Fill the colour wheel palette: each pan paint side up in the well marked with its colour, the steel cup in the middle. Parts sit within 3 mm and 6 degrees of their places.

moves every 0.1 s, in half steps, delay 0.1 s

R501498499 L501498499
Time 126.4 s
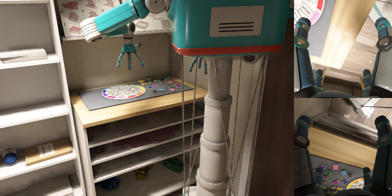C521 R578587587500600500400500496126t500427623i572500623m500572623r428500623e632558545 L468575582500600501600500503126t500573623i573500623m500427623r427500623e435519518

hold
R500498500e512496513
Re515494516
L500496500
hold
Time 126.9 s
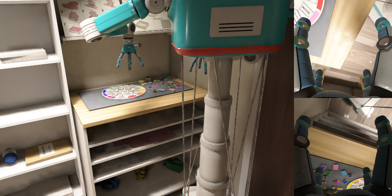C521 R578587587500600500400500496126t500427623i572500623m500572623r428500623e634557547 L468576582500600501600500503126t500573623i573500623m500427623r427500623e435519518

hold
hold
B499500501
B491500507
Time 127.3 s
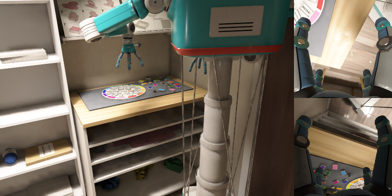C521 R577587587500600500400500496126t500427623i572500623m500572623r428500623e634557547 L468575582500600501600500503126t500573623i573500623m500427623r427500623e435519518

B478500519
R504496493 L502496491 B465499532
L499494483 B453499541
R496494489 B445500547
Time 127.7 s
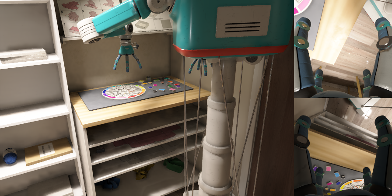C521 R574587576500600500400500490126t500427623i572500623m500572623r428500623e633557541 L465576564499600500600501509126t500573623i573500623m500427623r427500623e436519502

L500496497 B442501554
B443501559
B448501560
B457501555
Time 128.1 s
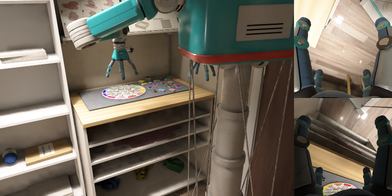C521 R569587550500600500402500479126t500427623i572500623m500572623r428500623e631557523 L461575526499600501598500521126t500573623i573500623m500427623r427500623e439519462

B469502547
B483502535
hold
L499500507
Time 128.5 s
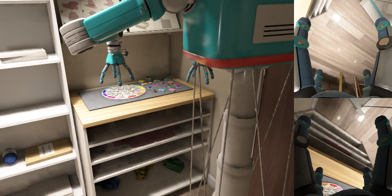C521 R563587537500600500404500471126t500427623i572500623m500572623r428500623e628557514 L458575504499600501596500529126t500573623i573500623m500427623r427500623e443519435

R503498503
R504496496 L503496497
L502496494
hold
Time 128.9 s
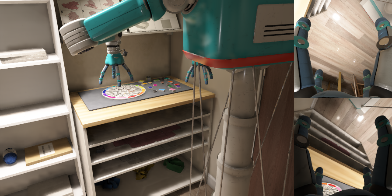C521 R563587537500600500405500469126t500427623i572500623m500572623r428500623e627557514 L458575503499600500595500530126t500573623i573500623m500427623r427500623e443519432

hold
B500500500
B501500503
B503500509
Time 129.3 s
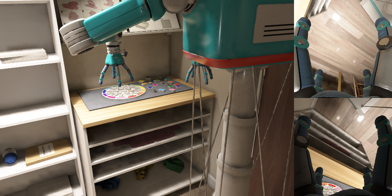C521 R562587538500600500405500469126t500427623i572500623m500572623r428500623e627557514 L458575503499600500595500530126t500573623i573500623m500427623r427500623e443519432

B506500515
B508501521
R499498499 L499498499 B510502526
L499498499 B513502530
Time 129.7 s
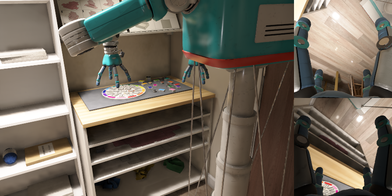C521 R557587539500600500407500464126t500427623i572500623m500572623r428500623e624557518 L455575498499600500593500536126t500573623i573500623m500427623r427500623e444519428

B515503534
B516504538
B518505543
B520507545
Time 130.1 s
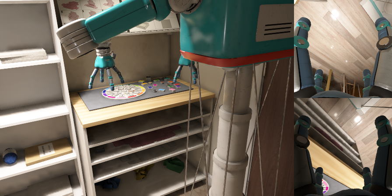C521 R544587541500600500412500452126t500427623i572500623m500572623r428500623e614557529 L448575487499600500588500548126t500573623i573500623m500427623r427500623e447519417

L499500499 B522508546
B524509549
B525510550
R500498500 B526512552
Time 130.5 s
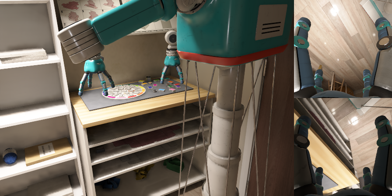C521 R525587541500600500424500435126t500427623i572500623m500572623r428500623e596557543 L441575469499600500577500564126t500573623i573500623m500427623r427500623e454519400

B528513555
R499498499 B530515558
L499498499 B531516561
B533518563
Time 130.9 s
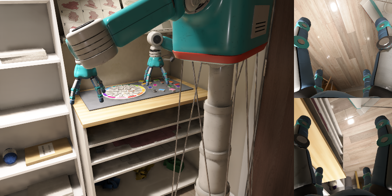C521 R503587537500600500440500420126t500427623i572500623m500572623r428500623e573557554 L438575449499600500561500580126t500573623i573500623m500427623r427500623e465519385

B534520564
B535522564
B536523566
R499498499 B536524566
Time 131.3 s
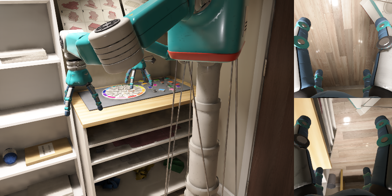C521 R480587528500600500461500408126t500427623i572500623m500572623r428500623e544557562 L438575426499600500539500592126t500573623i573500623m500427623r427500623e481519371

B535526565
B534528563
B534530561
B533531559
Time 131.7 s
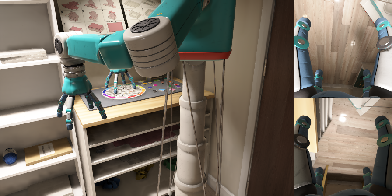C521 R459587514500600500486500401126t500427623i572500623m500572623r428500623e512557562 L444575405499600500515500599126t500573623i573500623m500427623r427500623e499519361

B531533558
B529535555
B528537550
B527538546
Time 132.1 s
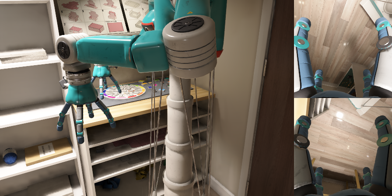C521 R443587496500600500508500400126t500427623i572500623m500572623r428500623e483557555 L453575387499600499492500600126t500573623i573500623m500427623r427500623e517519357

B525540544
B522541540
B520543534
L500498500 B518544528
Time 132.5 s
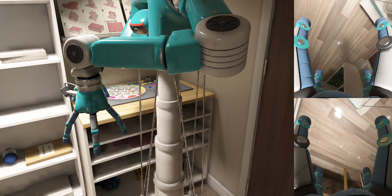C521 R432587480500600500527500404126t500427623i572500623m500572623r428500623e460557545 L463575374500600499473500596126t500573623i573500623m500427623r427500623e532519357

B515546523
B512547519
B510548513
B508549506
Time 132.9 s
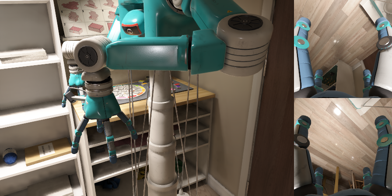C521 R426587467500600500539500408126t500427623i572500623m500572623r428500623e445557535 L470576366500600499461500592126t500573623i573500623m500427623r427500623e541519358

B505550499
B502551494
L503496503 B500551488
hold
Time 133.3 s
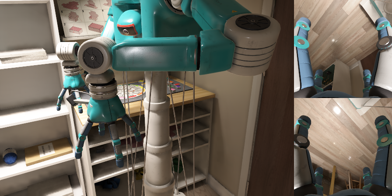C521 R424587462500600500543500410126t500427623i572500623m500572623r428500623e438557530 L472576363500600499457500590126t500573623i573500623m500427623r427500623e545519359

hold
hold
hold
hold
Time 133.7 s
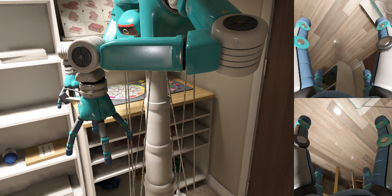C521 R423587465500600500540500408126t500427623i572500623m500572623r428500623e441557533 L468575365500600499460501592126t500573623i573500623m500427623r427500623e539519357

hold
hold
hold
hold
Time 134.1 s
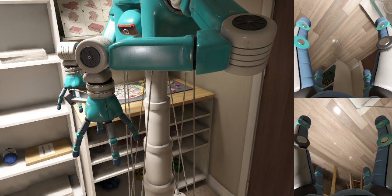C521 R424587463500600500542500409126t500427623i572500623m500572623r428500623e439557531 L470576364500600499459500591126t500573623i573500623m500427623r427500623e543519359

hold
B499500503
B493500504
B480499506
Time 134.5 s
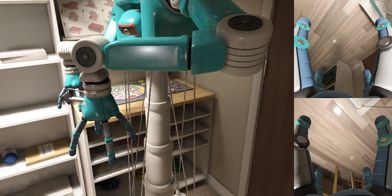C521 R424587465500600500541500409126t500427623i572500623m500572623r428500623e440557532 L469575365499600499460500592126t500573623i573500623m500427623r427500623e541519358

B467500505
B457498516
B449498514
B443498514
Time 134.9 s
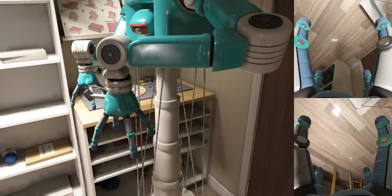C521 R438587471500600500540500408126t500427623i572500623m500572623r428500623e452557537 L483575371500600499460500592126t500573623i573500623m500427623r427500623e552519363

B438497513
B436498513
B436498510
B439498510
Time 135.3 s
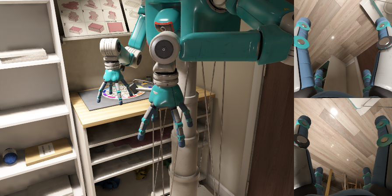C521 R464587480500600500542500409126t500427623i572500623m500572623r428500623e475557546 L511575381500600499458500591126t500573623i573500623m500427623r427500623e580519374

B445498509
B452498507
B462498505
B473499504
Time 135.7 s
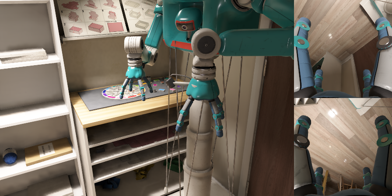C521 R485587489500600500544500410126t500427623i572500623m500572623r428500623e496557555 L534575390500600499456500590126t500573623i573500623m500427623r427500623e604519386

B485499502
hold
hold
hold
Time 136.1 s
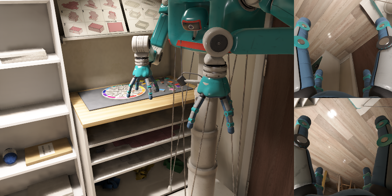C521 R490587490500600500545500411126t500427623i572500623m500572623r428500623e503557558 L540575393500600499456500590126t500573623i573500623m500427623r427500623e612519389

hold
hold
hold
hold
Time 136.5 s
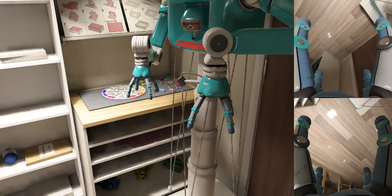C521 R490587491500600500545500411126t500427623i572500623m500572623r428500623e503557558 L540575393500600499456500590126t500573623i573500623m500427623r427500623e612519389

hold
hold
hold
R501502501 L501502501e500496497 B500500500
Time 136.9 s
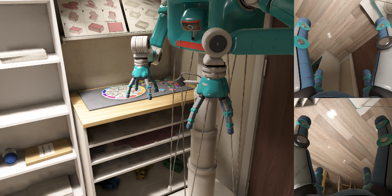C521 R490587490500600500545500411126t500427623i572500623m500572623r428500623e503557558 L540575392500600499456500590126t500573623i573500623m500427623r427500623e612519389

R500516500e486512504 L500516500e498492490
R500532500e476526509 L500532500e496498486
R500542500e476534509 L501544501e496512489
R500546500e481536507 L501546501e497520492
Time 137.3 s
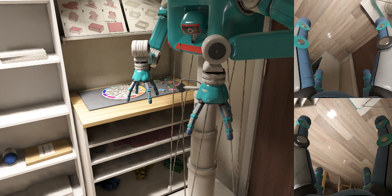C521 R490593490500600500545500411126t500427623i572500623m500572623r428500623e500560559 L540581392500600499456501590126t500573623i573500623m500427623r427500623e611518387

R501546501e481536507 L503544500e495522493
R501538501e480534504 L501538501e497522495
R500524500e479530503 L501526501e498518493
R500508500e483512501 L500508500e497504495
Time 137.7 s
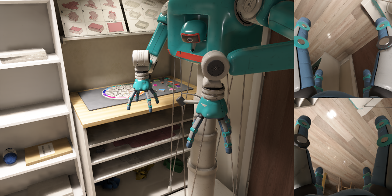C521 R490602490500600500545500411126t500427623i572500623m500572623r428500623e496567560 L540591393500600499456500590126t500573623i573500623m500427623r427500623e611523386

Re490500502
hold
hold
hold
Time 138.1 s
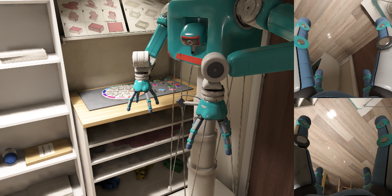C521 R490603490500600500545500411126t500427623i572500623m500572623r428500623e493569560 L540591392500600499456500590126t500573623i573500623m500427623r427500623e610523385

hold
Ri505500498r495500498
Ri512500494r488500494
Ri517500491r483500491
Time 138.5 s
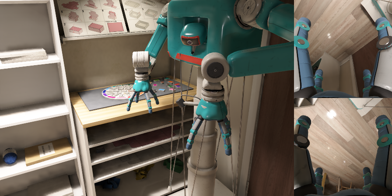C521 R490603490500600500545500411126t500427623i575500622m500572623r425500622e494569560 L540591392500600499456500590126t500573623i573500623m500427623r427500623e610523385

Ri512500493r488500493
Ri510500493r490500493
hold
Ri505500496r495500496
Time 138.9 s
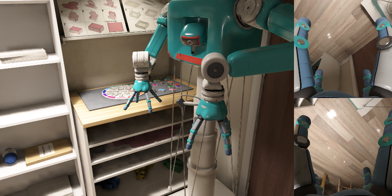C521 R490603490500600500545500411126t500427623i590500614m500572623r410500614e494569560 L540591392500600499456500590126t500573623i573500623m500427623r427500623e610524385

hold
R500498503t500505500i504500496m500495500r496500496
R490504515500504500500t500512500m500488500e485496516
R475512531500510500500t500512500i503500497m500489500e467492537
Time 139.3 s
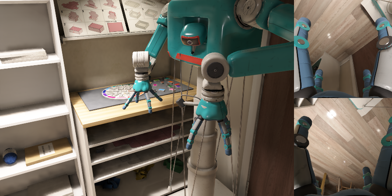C521 R489603491500600500544500410125t500431624i593500611m500569624r407500611e493569560 L540591392500600499456500590126t500573623i573500623m500427623r427500623e610524385

R451524555500518500500t500510499m500490499r497500497e457492564
R431536581500524500500t500507500m500490500e467500586
R417538600500530500500t500505500m500489500
R409536612500534500500t500505500m500488500
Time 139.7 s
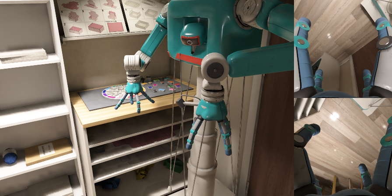C521 R477610505500600500531500405098t500444623i593500611m500555623r407500612e486568573 L540591392500600499456500590126t500573623i573500623m500427623r427500623e610524385

R408524616500534500500t500506500m500489500
R413512616500534500500t500507500m500489500
R419504615500536500500t500508500m500488500
R426500614500534500500t500508500m500488500
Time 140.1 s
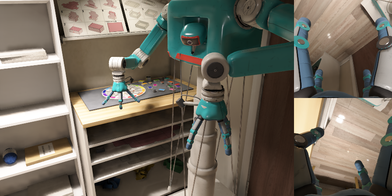C521 R457615530501600500504500400077t500451623i593500611m500542623r407500612e484567594 L540591392500600499456500590126t500573623i573500623m500427623r427500623e610523385

R433498612501534501500t500507500m500488500
R442496611501536501500t500511500m500494500
R451496609500536500500t500512500m500495500
R460498609500534500500m500498500
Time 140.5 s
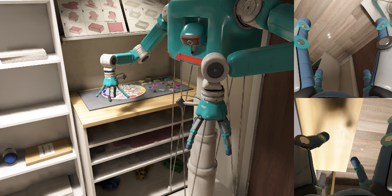C521 R443615554500600500478500403054t500463623i593500611m500530623r407500612e485564611 L540591392500600499456500590126t500573623i573500623m500427623r427500623e610523385

R471498608501534501500t500501499i502500498m500495498r497500498
R482498607501534501500t500504500i503500497m500499500r496500497e532490555
R491496607500534500500t500503499i502500498m500497499r497500498
R502496603500536500500i502500499r501500500
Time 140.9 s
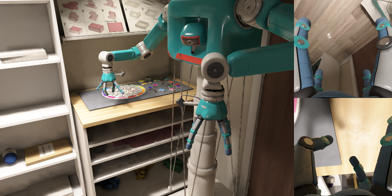C521 R437615578500600500453500412044t500469623i593500612m500527623r405500610e491561624 L540591392500600499456500590126t500573623i573500623m500427623r427500623e610523385

R516498602500536500500t500501500i503500497m500501500r499500499
R526498603501534501500
R536498601501534501500i503500497
R546498599500534500500
